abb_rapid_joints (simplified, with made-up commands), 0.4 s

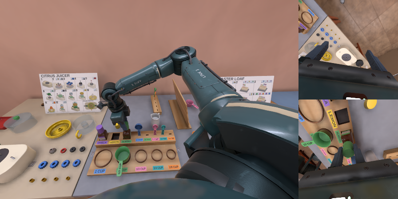R joints 103 35 -116 104 -82 77 11, 428 -167 142, -8 -10 -99, 80 -60 0, 30. L joints 126 60 -99 95 -69 111 -142, 419 333 401, -1 0 -100, 0 100 0, 110. Torso joints 484. Base. Head -40 38. Camera 96 -55 565, 61 -50 -61, -64 -77 0
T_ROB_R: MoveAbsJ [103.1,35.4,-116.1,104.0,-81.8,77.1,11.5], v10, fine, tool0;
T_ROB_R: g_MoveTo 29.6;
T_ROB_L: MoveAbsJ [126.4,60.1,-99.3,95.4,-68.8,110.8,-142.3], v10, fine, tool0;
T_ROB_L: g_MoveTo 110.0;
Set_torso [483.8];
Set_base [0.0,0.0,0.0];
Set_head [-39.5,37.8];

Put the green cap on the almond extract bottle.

T_ROB_R: MoveAbsJ [102.7,34.7,-116.3,103.9,-81.9,77.1,12.0], v10, fine, tool0;
T_ROB_R: g_MoveTo 0.2;
T_ROB_L: MoveAbsJ [126.4,60.0,-99.3,95.4,-68.8,110.8,-142.3], v10, fine, tool0;
Set_base [-0.2,0.0,0.0];
